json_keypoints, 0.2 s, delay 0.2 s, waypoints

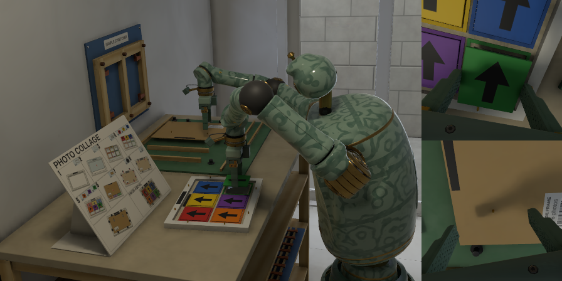R 554 -556 81, 2 2 -100, -6 -100 -2, 94. L 427 -60 51, 0 -1 -100, -15 -99 1, 79. Base. Camera 384 1579 791, 7 -94 -35, -100 -5 -6
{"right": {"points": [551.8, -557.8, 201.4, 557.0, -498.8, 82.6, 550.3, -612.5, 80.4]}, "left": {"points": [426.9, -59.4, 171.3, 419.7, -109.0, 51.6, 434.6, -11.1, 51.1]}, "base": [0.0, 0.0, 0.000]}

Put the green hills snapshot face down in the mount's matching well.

{"right": {"points": [554.7, -557.7, 200.4, 557.6, -501.5, 80.1, 550.6, -615.3, 80.8]}, "left": {"points": [426.0, -60.7, 168.3, 419.2, -107.7, 48.5, 433.3, -14.8, 48.1]}, "base": [-0.1, 0.0, 0.000]}
